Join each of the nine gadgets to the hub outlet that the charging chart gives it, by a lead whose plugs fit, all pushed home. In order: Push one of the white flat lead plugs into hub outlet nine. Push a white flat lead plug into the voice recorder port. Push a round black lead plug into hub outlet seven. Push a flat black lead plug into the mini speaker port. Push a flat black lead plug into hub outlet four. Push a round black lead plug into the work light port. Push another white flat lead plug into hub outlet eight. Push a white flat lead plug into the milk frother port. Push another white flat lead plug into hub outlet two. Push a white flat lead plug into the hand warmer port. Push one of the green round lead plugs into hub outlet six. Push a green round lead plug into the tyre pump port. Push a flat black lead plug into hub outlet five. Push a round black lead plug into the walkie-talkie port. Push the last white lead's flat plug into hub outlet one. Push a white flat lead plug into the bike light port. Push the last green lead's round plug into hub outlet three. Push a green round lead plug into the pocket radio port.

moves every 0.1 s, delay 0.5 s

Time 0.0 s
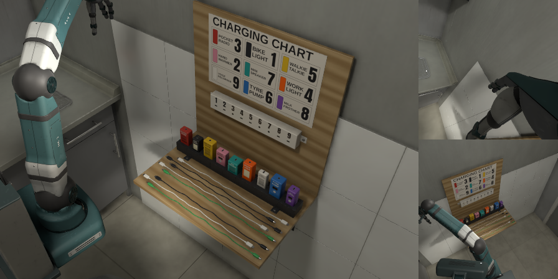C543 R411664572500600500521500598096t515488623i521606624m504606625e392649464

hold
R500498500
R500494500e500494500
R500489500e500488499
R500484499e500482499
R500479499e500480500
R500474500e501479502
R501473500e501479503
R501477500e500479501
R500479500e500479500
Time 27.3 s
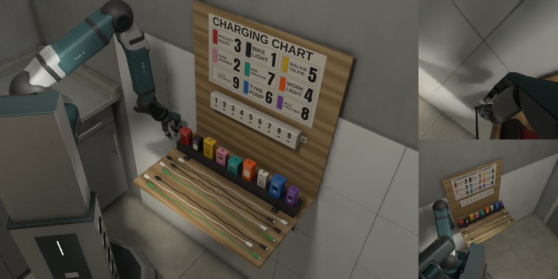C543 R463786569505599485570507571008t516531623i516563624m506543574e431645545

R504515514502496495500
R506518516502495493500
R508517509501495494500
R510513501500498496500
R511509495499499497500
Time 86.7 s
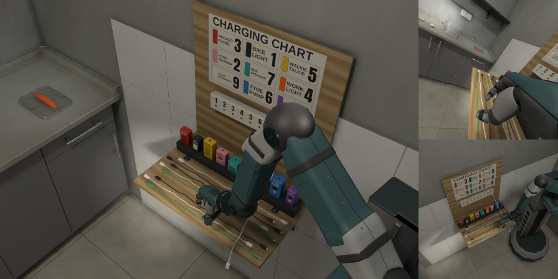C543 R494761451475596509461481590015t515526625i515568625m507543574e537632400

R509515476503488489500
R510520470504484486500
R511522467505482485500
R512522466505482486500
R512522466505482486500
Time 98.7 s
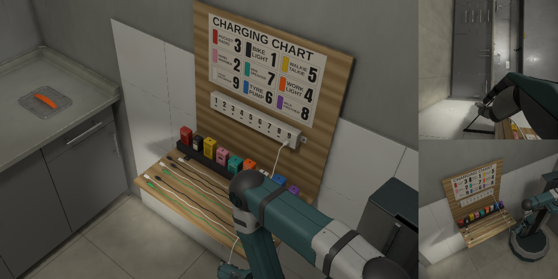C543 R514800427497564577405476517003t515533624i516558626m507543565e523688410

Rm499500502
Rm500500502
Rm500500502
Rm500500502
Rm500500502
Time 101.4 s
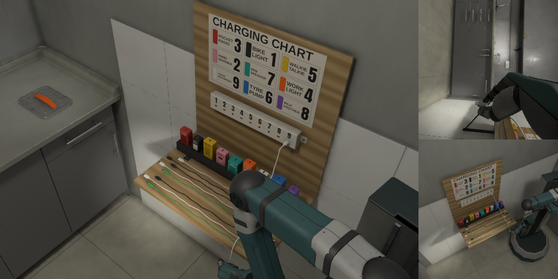C543 R514801427498564577405476517003t515533625i516557626m506543574e523689410

Rm500500497
hold
Rm500500497
hold
Rm500500497
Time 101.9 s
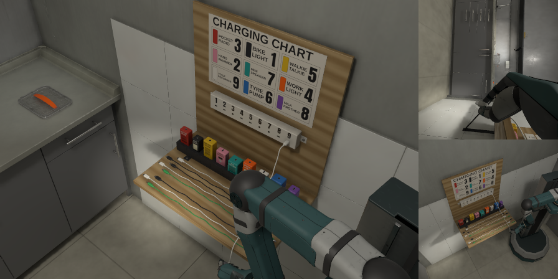C543 R514801427498564577405476517001t515534624i516557626m507543570e523689410

hold
hold
R500499501496501500500t501508498i501492497m500501499
R500498502491503500500t501506499i501494498
R500498502487505500500t500505499i500495498m500501500
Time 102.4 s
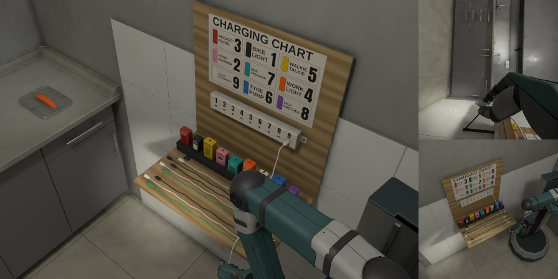C543 R514801427498564577405476517001t515534624i517557626m507543565e523689410

R499498502484506500500t501505499i500496499m500500501
R499498503483507500500t501504499i500497499m500500502
R499497503483508499500m500500503
R500498502483508499500t500503499m500500503
R500498502484508499500m500499503
R499498502488507499500i500497499
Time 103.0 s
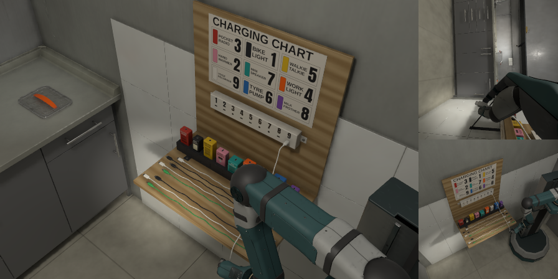C543 R515801428501572570405478524003t515533624i517557625m507544563e524683411

R499499502491505499500m500500502
hold
R500500501498501500500
hold
R500499500500500500500
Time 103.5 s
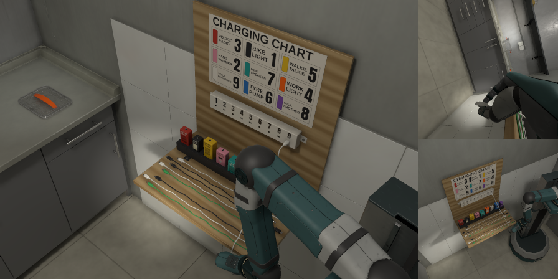C543 R515800428509589544410489542003t515533624i516557625m507544567e526669411

hold
Rm500500501
hold
Rt501505499i501496499
Rt501509498i501492498m500500499
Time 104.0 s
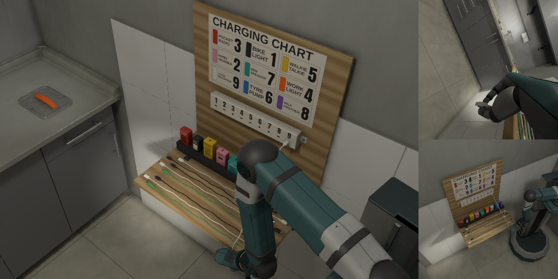C543 R515800428512593536412493547003t515533624i516557625m507544569e527665411

Rt501511497i502490497m500500497
hold
Rt501511497i502489496m500500497
Rm500500497
Rm500500497
hold
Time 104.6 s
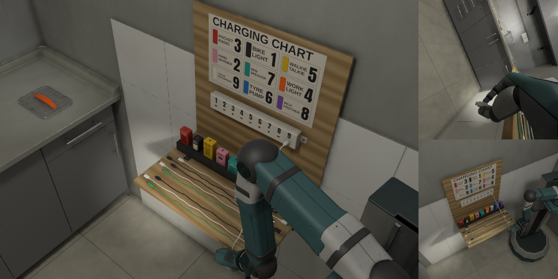C543 R515800428512593536412493547002t515534624i516557626m507544569e527665410

Rm500501498
Rt502513496i502487496
R499496499t502518494i503483493
R498492498t502519493i503482492
R497487496499500501500t502520493i502481492
R496482495
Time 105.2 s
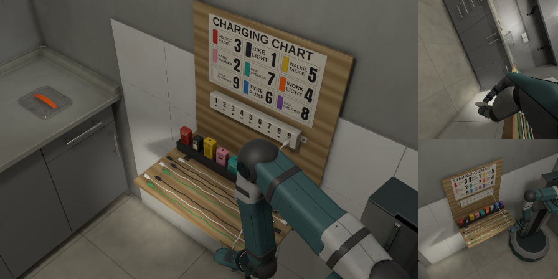C543 R515800428512593536412493547002t515534624i516556625m507544564e527665410

R496477495
R497473496499500501500
R498468497
R497464500500499500500
R493463508503498500500
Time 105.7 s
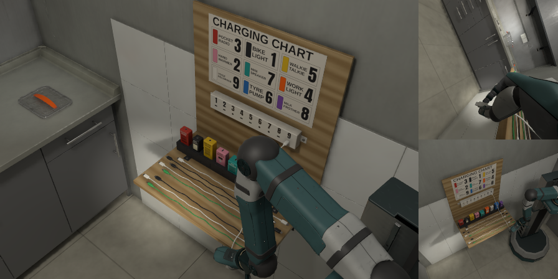C543 R514796427511593535412493547001t515534624i516556625m507545563e527662409

R487464518505497500500
R480470528507496500500
R476476534509495500500
R478483530508496500500
R484487522506497500500
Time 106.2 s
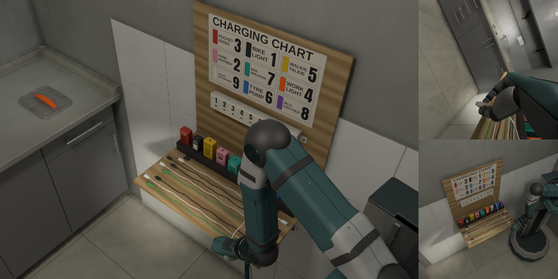C543 R512780426510593535412492546001t515535624i516556625m507545563e529646404

R492493511504498500500
R497498504
hold
hold
hold
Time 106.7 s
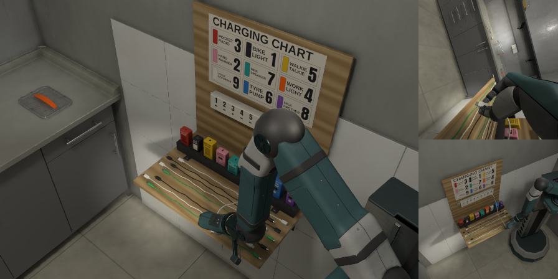C543 R501766441507588548409486538001t515535624i516556625m507545563e533635399

R500500499 B500500499
B502500497
B506500493
B510500489
B514500484
B518500479
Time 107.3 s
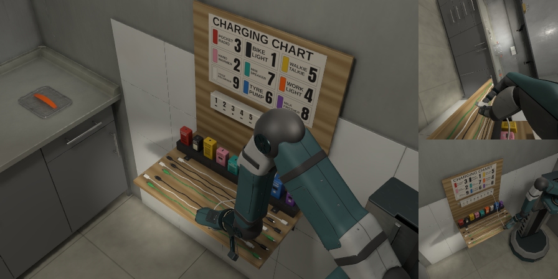C543 R500765443506586550408485537001t515535624i516556625m507545563e533635399

B523499475
R500500500t504520493i503482493 B527499470
B531499467
B534499463
B538499459
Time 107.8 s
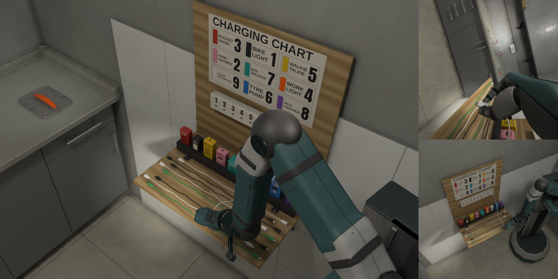C543 R499765443508586550410485540001t515535624i516556625m507545563e531635398

B542498454
R500500500 B546498450
B549498447
B552497444
B555497440
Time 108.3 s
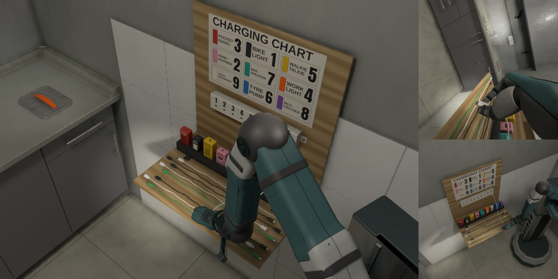C543 R498765444514586548415485551001t516535624i516557626m507545563e525635395

B558497439
B561496435
Rt502519493 B564496430
B565496430
R501500501 B567495428
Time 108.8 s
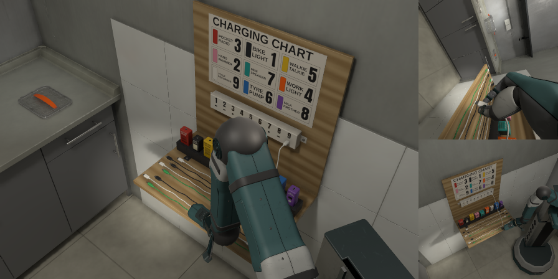C543 R497765445523586545427485566001t516535624i516557626m507545563e513635393

B570495425
B572495424
R499500500 B573494422
B574494420
B575494421
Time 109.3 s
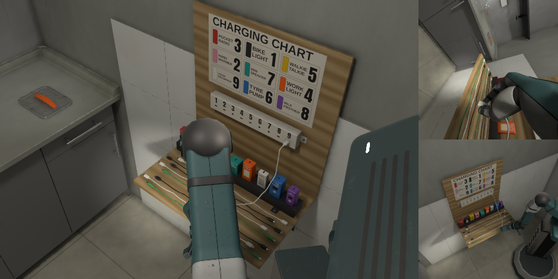C543 R494765447534586538446485583001t516535624i516557626m507545563e498635392

B576494420
B577494418
B577494418
B577493418
B577493417
